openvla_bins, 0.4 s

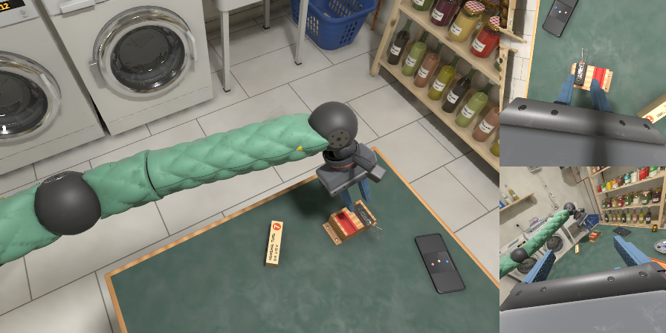R 142 378 305, 15 -72 68, 96 26 7, 110. L 231 73 766, 40 70 60, -86 51 -3, 30. Camera 1521, 0 -55 -83

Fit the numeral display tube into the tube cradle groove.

128 128 128 128 128 128 255 129 130 129 128 128 128 70
